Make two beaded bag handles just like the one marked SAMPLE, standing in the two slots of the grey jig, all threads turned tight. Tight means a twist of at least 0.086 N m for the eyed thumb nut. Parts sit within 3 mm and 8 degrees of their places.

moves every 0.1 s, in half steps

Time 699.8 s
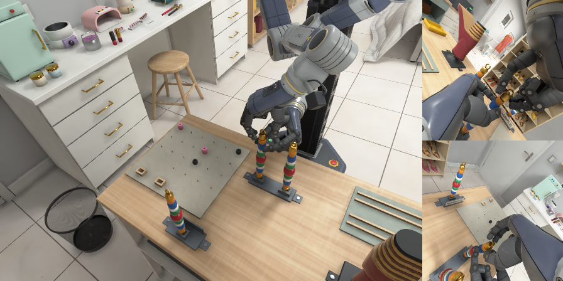C545 R517615364500600500401500513023t515528624i523565625m506566625r490540566l478539559e541592433 L518625365411517457456500590006t515467624i515437625m507455563r490458556l478458551e579609483

R501498502500430500500
R501498502500410500500
R501500502500402500500
R499500503500402500500
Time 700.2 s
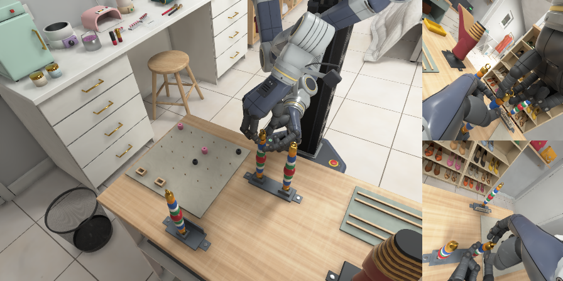C545 R517615364500600500415500447023t515528624i523565625m506566625r490540566l479540559e537607441 L518625365411517457457500590006t515467624i515437625m507455563r490458556l478458551e579609483

R501500502500402500500
R501498502500400500500
R501498502500400500500
R501500502499402498500
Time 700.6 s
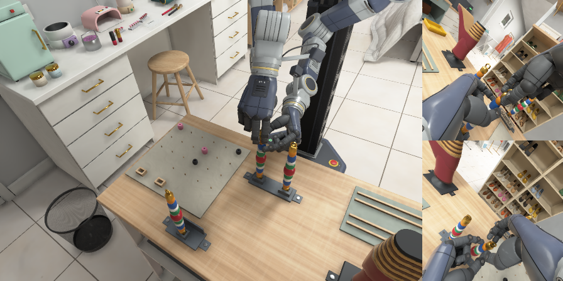C545 R517615364499600500475500403023t515528624i523565625m506566625r490540566l479540559e529614448 L518625365411517457456500590006t515467624i515437625m507455563r490458556l478458551e579609483

R500500500499402498500
R500498500500400500500
R501498502502400499500
R501500502501400497500
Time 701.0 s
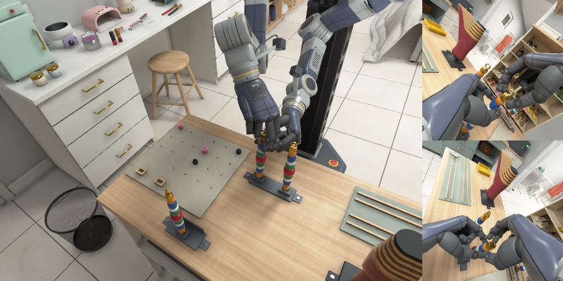C545 R517615364499600500549501413023t515528624i523565625m506566625r490540566l479540559e520610445 L518625365411518457456500590006t515467624i515437625m507455563r490458556l478458551e579609483

R502500499501400497500
R503498501502402499500
R501498502500406500500
R501498502499410498500t500502500i500499500m500499500
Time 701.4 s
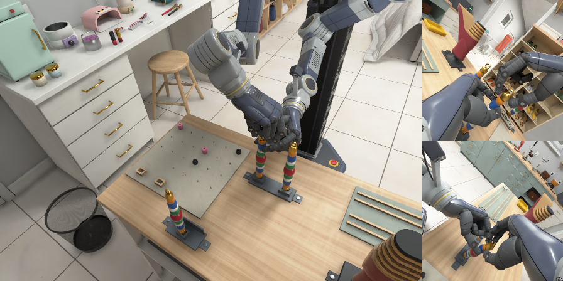C545 R517616364499600500595501469023t515528624i523565625m506566625r490540566l479540559e512596436 L518625365411518457456500590006t515467624i515437625m507455563r490458556l478458551e579609483

R503498501500424500500t500505500i500495500m500496500
R501498502500442500500
R502498504500464500500t500505500i500495500m500495500
Rt500505500i500495500m500495500
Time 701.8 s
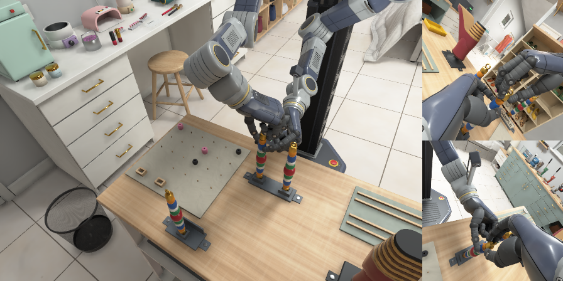C545 R517615364500600500600500506013t515532625i523560625m506561625r490540566l479540559e509579430 L518625365411517457456500590006t515467624i515437625m507455563r490458556l478458551e579609483

R502498504500498500500t499500500i500495500m500495500
Rt500502500i500499500m500499500
Rt500508498i500498499m500498499r500500499
R503500501t501514496i499497498m500497498r500500497l500500497
R503500501500516500500t501515495i499494498m500495497
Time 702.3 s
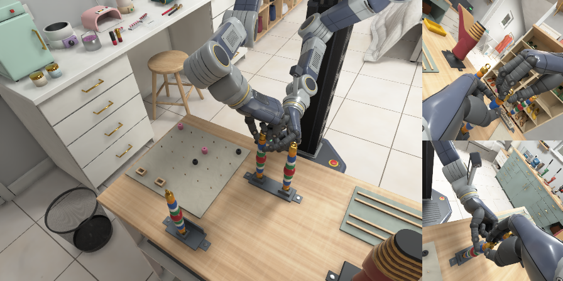C545 R517615364500600500600500506010t515534625i524558625m506559625r490540565l479540558e509578430 L518625365411517457456500590006t515467624i515437625m507455563r490458556l478458551e579609483

R503500501500536500500r500500497
R502500504500558500500i499493498m499493497r500500497l501500498
R502498504500576500500r500500497l501501498
R503498501500588500500t503513496r500500497l500501498e530584537
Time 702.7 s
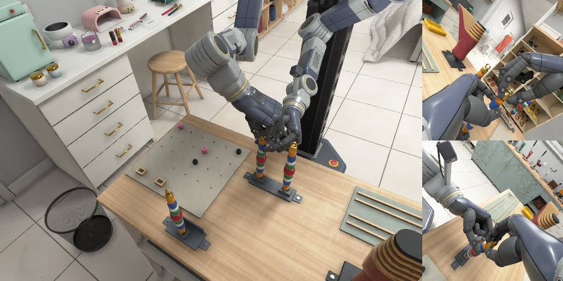C545 R517615364500600500594500465008t514535624i524558625m506559625r490540561l479540555e511595436 L518625365411517457456500590005t516466624i515437625m507455563r490458556l478458551e579609483

R503500501500594500500
R503500501500598500500r500501497l500500498 Lt502487496i502514495r500499500
R503498501501598502500
R504498500501598502500
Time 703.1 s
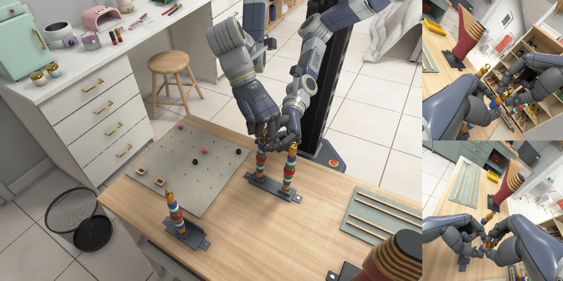C545 R517615364500600501545500411008t514535624i524558625m505558625r491541558l479541553e519610444 L518625365411517457457500590005t516466624i515437625m507455563r490457556l478458551e579609483

R504500500499600503500m500495498r499501499l500501498
R504500500499600503500
R504498500501600502500
R502498499500600500500t504513496r500501499
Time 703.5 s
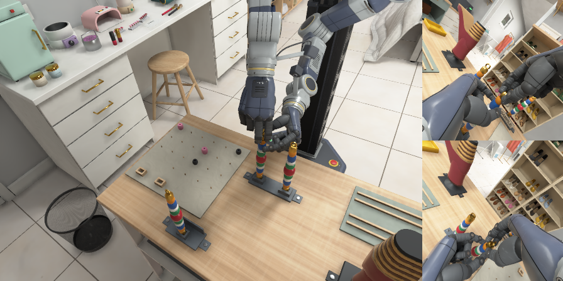C545 R517615364500600500470500405008t514535624i524558625m506558625r490541557l478541551e528614448 L518625365411517457456500590005t516466624i515437625m507455563r490457556l478458551e579609483

R502500499501600502500
R504498500501598502500
R504498500501598502500
R503500501503600501500
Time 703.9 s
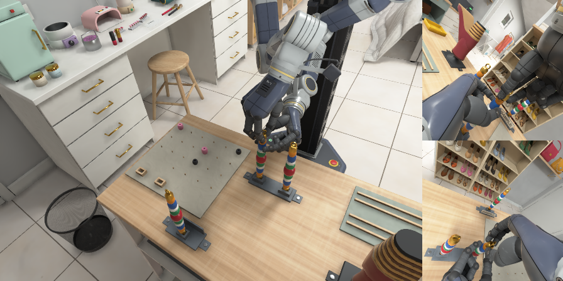C545 R518615364501600499413500451008t515535624i524558625m506558625r490542556l478542551e536608442 L518625365411517457456500590005t516466624i515437625m507455563r490457556l478458551e579609483

R503498501503600501500
R503498501501590502500
R503498501501570502500i498493497r500501499
R502498504500546500500t502507498i499496499m500497499r500501500 Lt500487496
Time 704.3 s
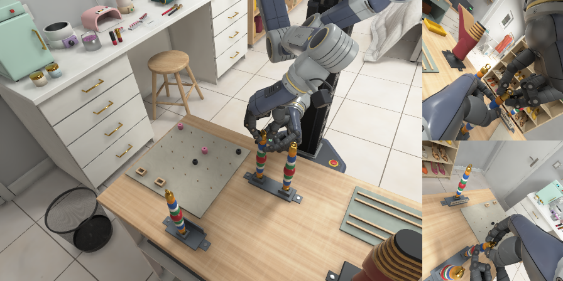C545 R518615364499600500401499516008t515535624i524558625m506558625r490542556l478542551e541592433 L518625365411517457456500590005t516466624i515437625m507455563r490457556l478458551e579609483

R502498504500520500500t500501500i500499500m500499500r500499500
Rt500499500i500501500m500501500r500499500
Rt500497500i500502500m500503500
Rt500497500i500504500m500504500
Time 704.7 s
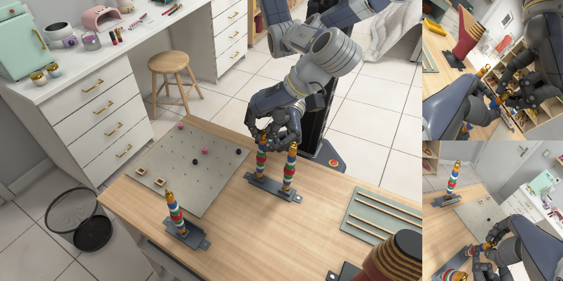C545 R518615364499600500403499525012t515533625i524560626m506560625r490542556l478542551e541589431 L518625365411517457456500590005t516466624i515437625m507455563r490457556l478458551e579609483

Rt500495500i500506500m500506500r500500502l500499501
Ri499506500l500499503
R501498502i499503500r500499506l501497504
Rm501501500r500499504l501499505
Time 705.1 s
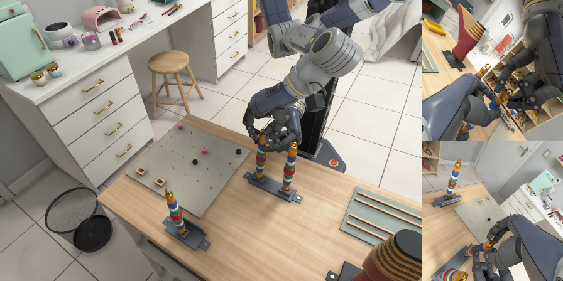C545 R518615364499600500403499525023t515528625i524566626m506566625r490541559l478540554e541589431 L518625365411517457456500590005t516466624i515437625m507455563r490457556l478458551e579609483

hold
Rr500500502l500500502
Rl500500502
Rr500500502
Rr500500502l500500502
Rr500500502
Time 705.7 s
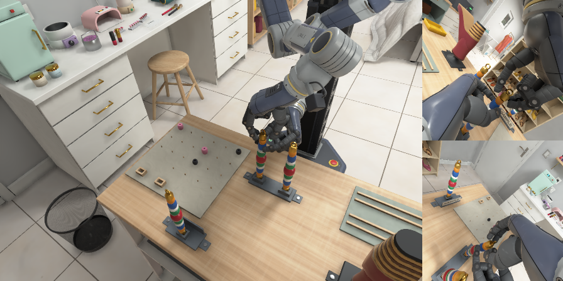C545 R518615364499600500403499525023t515528625i524566626m507566625r490541565l478539559e541589431 L518625365411517457456500590005t516466624i515437625m507455563r490457556l478458551e579609483

Rr500500502
hold
R499500503
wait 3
R501498502500480500500
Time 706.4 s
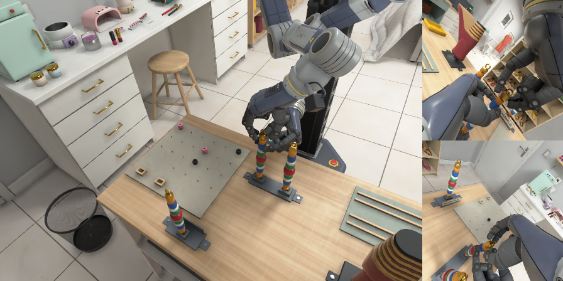C545 R518615364499600500403499523023t515528625i524566626m507566625r490541566l478539559e541589431 L518625365411517457456500590005t516466624i515437625m507455563r490457556l478458551e579609483

R501500502500454500500
R501500502499430498500
R499498503499410498500
R499500503500402500500
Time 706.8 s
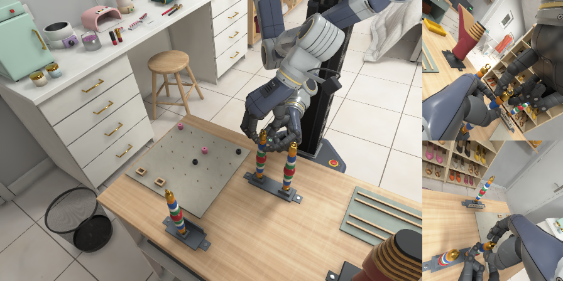C545 R518615364500600500406500465023t515528625i524566626m507566625r490541566l478539559e538603439 L518625365411517457456500590005t516466624i515437625m507455563r490457556l478458551e579609483

R501500502501400502500
R501498502500400500500
R501498502500402500500
R499500503500402500500
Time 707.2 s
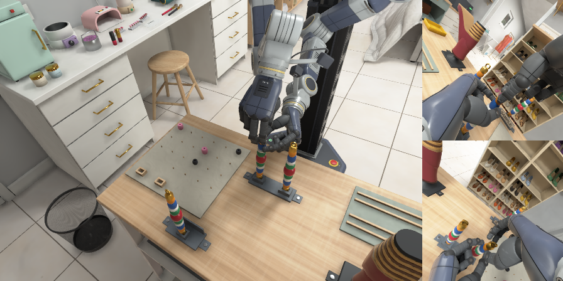C545 R518615364499600501457500410023t515528625i524566626m507566625r490541566l478539559e531613447 L518625365411517457456500590005t516466624i515437625m507455563r490457556l478458551e579609483

R499500503500400500500
R501498502499400498500
R500498500499402498500
R500498500502400499500
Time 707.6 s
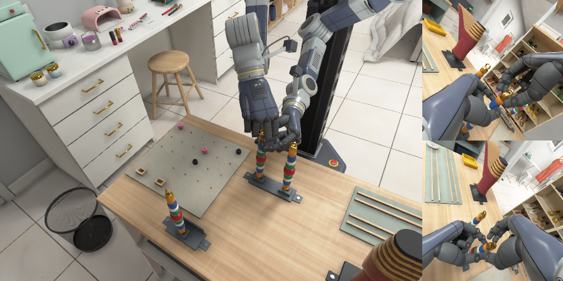C545 R517616364499600500531500405023t515528625i524566626m507566625r490541566l478539559e522612447 L518625365411518457456500590005t516466624i515437625m507455563r490457556l478458551e579609483

R501500502502400499500
R501498502501400497500
R501498502501402497500
R501498502499406498500
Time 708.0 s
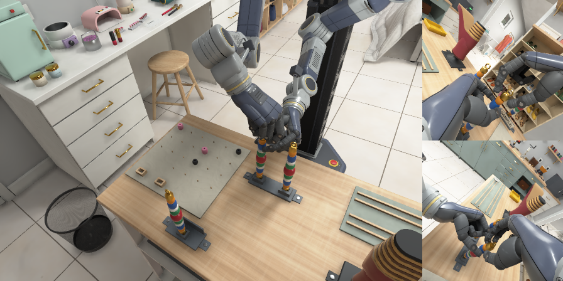C545 R517616364499600500588501453023t515528625i524566626m507566625r490541566l478539559e513600439 L518625365411518457456500590005t516466624i515437625m507455563r490457556l478458551e579609483

R501498502500412500500t500502500i500497500m500499500
R501498502500424500500t500506500i500494500m500496501
R501498502500440500500i500494500
R502498504500464500500t500505500i500493500m500495500
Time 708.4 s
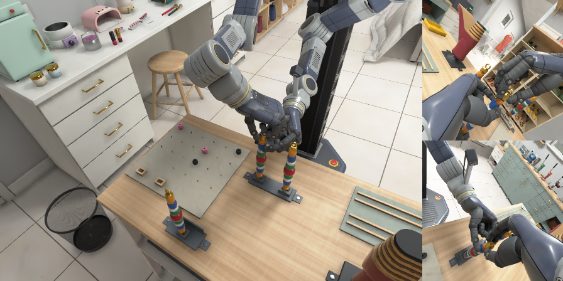C545 R517615364500600500600500504014t515532625i524560626m507562626r490541566l478539559e509581431 L518625365411517457456500590005t516466624i515437625m507455563r490457556l478458551e579609483

R502498504t500500499i500494500m500494500
R501498502500498500500i500498499m500494499
Rt500502499i500497499m500499499
Rt500509499i499496499m500499499
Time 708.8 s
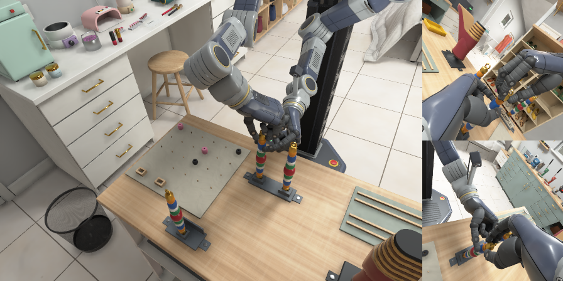C545 R517616364500600500600500506012t515531624i524557626m507559625r490541566l478539559e509578430 L518625365411518457456500590005t516466624i515437625m507455563r490457556l478458551e579609483

Rt501514497i499494498m499497498r500500497l501500497
R503498503500516500500t501512497i499494498 Lt499487496
R503500503500536500500t501511497i499493498m500495498r500500497
R502498504500558500500i499494498m500495498r500500497l501500498
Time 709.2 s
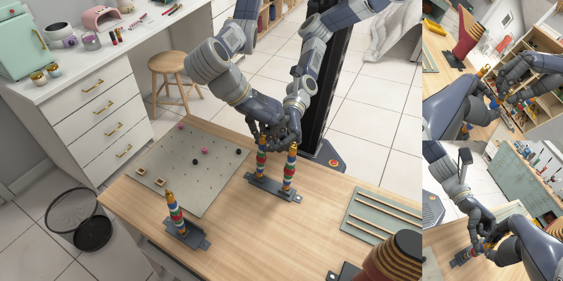C545 R517615364500600500599500487010t515533625i524556626m506559625r490540563l479539556e509585432 L518625365411517457456500590005t515466624i515437625m507455563r490457556l478458551e579609483

R501498502500576500500l501500498
R503500501498588501500t502512496m499494497r500500497l500500498
R503500501498594501500t502513496i498494498r500500497l500500498e537578539
R503498501500598500500t502515495m500493497l500500498
